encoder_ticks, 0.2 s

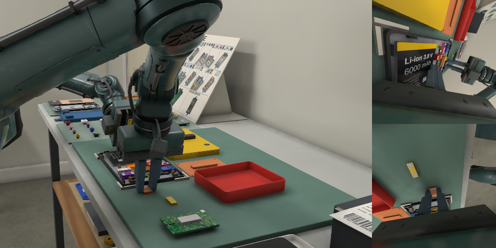R joints 122 31 -125 119 -67 49 -17, 371 -62 26, 0 26 -97, -100 0 0, 14. L joints 83 63 -96 116 -50 40 -153, 398 93 35, 2 -84 -54, -2 -54 84, 0. Torso joints 245. Base. Camera 118 -780 341, 41 88 -25, 91 -42 2
3437,2397,628,3405,1284,2604,1855,14,2989,2766,961,3372,1483,2498,305,0,245,0,0,2048

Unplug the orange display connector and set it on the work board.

3437,2396,629,3403,1286,2605,1854,29,2987,2754,936,3367,1453,2500,323,0,243,0,0,2048
